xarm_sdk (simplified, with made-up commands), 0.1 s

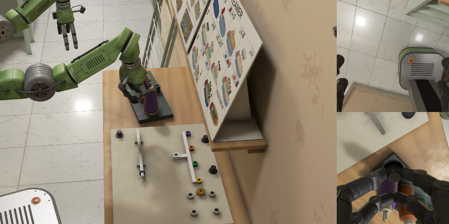R 559 -223 151, 17 17 -97, -71 71 0, 13, tips 19 -12 146, 18 17 147, -18 6 143, -18 -5 143. L 427 309 127, 0 0 -100, 0 -100 0, 126, tips 18 74 147, 18 -74 147, -18 -74 147, -18 74 147. Base. Camera 123 -1537 1144, 31 73 -61, 92 -38 1
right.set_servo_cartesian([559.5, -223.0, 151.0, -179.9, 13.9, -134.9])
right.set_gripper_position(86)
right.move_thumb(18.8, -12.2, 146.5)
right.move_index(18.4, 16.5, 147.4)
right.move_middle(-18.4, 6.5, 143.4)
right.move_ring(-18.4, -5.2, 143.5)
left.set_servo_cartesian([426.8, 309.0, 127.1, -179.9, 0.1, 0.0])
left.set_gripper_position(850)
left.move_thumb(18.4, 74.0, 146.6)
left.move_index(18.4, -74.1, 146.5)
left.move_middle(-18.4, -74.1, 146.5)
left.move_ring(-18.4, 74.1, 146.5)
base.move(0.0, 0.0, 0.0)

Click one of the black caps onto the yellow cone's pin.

right.set_servo_cartesian([579.4, -170.4, 163.4, -180.0, 14.3, -134.9])
right.set_gripper_position(0)
right.move_thumb(18.8, -1.5, 141.9)
right.move_index(18.4, -4.4, 137.5)
right.move_middle(-18.4, -1.3, 139.7)
right.move_ring(-18.4, 2.5, 139.8)
left.set_servo_cartesian([426.8, 309.0, 127.1, -180.0, 0.1, 0.0])
base.move(-0.1, -0.1, 0.0)
